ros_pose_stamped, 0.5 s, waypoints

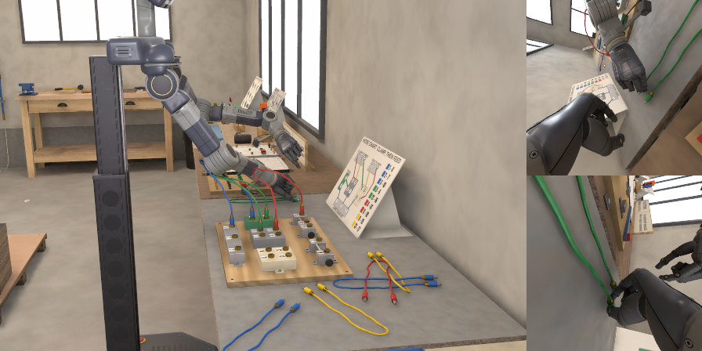R 562 107 866, 70 -10 -71, 21 97 8, 0, tips 13 36 124, 17 59 126, 6 43 72, -10 41 64, -22 39 57. L 605 219 977, 59 -14 -80, 12 99 -8, 13, tips 15 -27 124, 15 -67 125, 6 -43 74, -10 -40 66, -21 -39 59. Base. Camera 138 -2072 1524, 14 96 -25, 99 -14 -1
right_pose: {position: {x: 0.5619, y: 0.1069, z: 0.8659}, orientation: {x: 0.112, y: 0.917, z: -0.005, w: 0.383}}
right_gripper: {position: 0.0003}
right_thumb: {thumb_x: 0.0128, thumb_y: 0.0362, thumb_z: 0.1243}
right_index: {index_x: 0.0170, index_y: 0.0594, index_z: 0.1259}
right_middle: {middle_x: 0.0062, middle_y: 0.0435, middle_z: 0.0723}
right_ring: {ring_x: -0.0097, ring_y: 0.0408, ring_z: 0.0640}
right_little: {little_x: -0.0217, little_y: 0.0394, little_z: 0.0574}
left_pose: {position: {x: 0.6054, y: 0.2187, z: 0.9775}, orientation: {x: 0.046, y: 0.947, z: -0.057, w: 0.313}}
left_gripper: {position: 0.0130}
left_thumb: {thumb_x: 0.0155, thumb_y: -0.0271, thumb_z: 0.1240}
left_index: {index_x: 0.0154, index_y: -0.0672, index_z: 0.1251}
left_middle: {middle_x: 0.0058, middle_y: -0.0431, middle_z: 0.0741}
left_ring: {ring_x: -0.0095, ring_y: -0.0401, ring_z: 0.0656}
left_little: {little_x: -0.0213, little_y: -0.0391, little_z: 0.0594}
base: {forward: 0.0000, left: 0.0000, turn_left: 0.000}

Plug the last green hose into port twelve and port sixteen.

right_pose: {position: {x: 0.5286, y: 0.0511, z: 0.9009}, orientation: {x: 0.116, y: 0.916, z: -0.009, w: 0.383}}
right_gripper: {position: 0.0000}
right_thumb: {thumb_x: 0.0171, thumb_y: 0.0561, thumb_z: 0.1170}
right_index: {index_x: 0.0189, index_y: 0.0395, index_z: 0.1176}
right_middle: {middle_x: 0.0062, middle_y: 0.0436, middle_z: 0.0668}
right_ring: {ring_x: -0.0097, ring_y: 0.0407, ring_z: 0.0586}
right_little: {little_x: -0.0209, little_y: 0.0399, little_z: 0.0535}
left_pose: {position: {x: 0.5770, y: 0.1621, z: 0.9275}, orientation: {x: 0.046, y: 0.947, z: -0.059, w: 0.313}}
left_gripper: {position: 0.0138}
left_thumb: {thumb_x: 0.0156, thumb_y: -0.0263, thumb_z: 0.1240}
left_index: {index_x: 0.0146, index_y: -0.0671, index_z: 0.1253}
left_middle: {middle_x: 0.0057, middle_y: -0.0432, middle_z: 0.0742}
left_ring: {ring_x: -0.0096, ring_y: -0.0395, ring_z: 0.0649}
left_little: {little_x: -0.0211, little_y: -0.0390, little_z: 0.0594}
base: {forward: -0.0002, left: -0.0005, turn_left: 0.000}
